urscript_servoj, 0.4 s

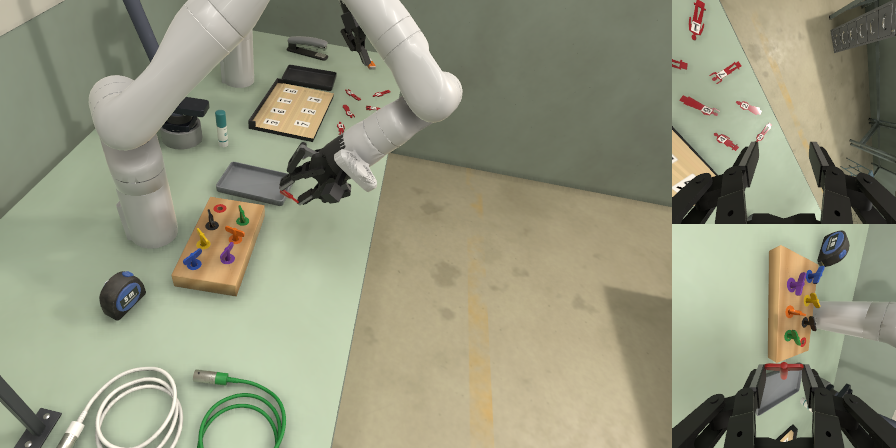R joints 34 50 48 96 -23 93 -62, 348 -289 140, -68 -1 -73, -73 -4 68, 41. L joints 14 7 -6 131 -1 10 99, 459 180 210, 49 -20 -85, 74 -42 53, 56. Camera 442 -947 717, -2 71 -71, 99 11 9
servoj([0.5852, 0.8806, 0.8455, 1.6689, -0.4026, 1.6204, -1.0880]) # right
rq_move(133) # right
servoj([0.2523, 0.1223, -0.1006, 2.2781, -0.0139, 0.1827, 1.7344]) # left
rq_move(88) # left

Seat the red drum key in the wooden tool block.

servoj([0.7168, 0.9020, 0.9972, 1.7947, -0.4378, 1.6180, -1.4517]) # right
rq_move(162) # right
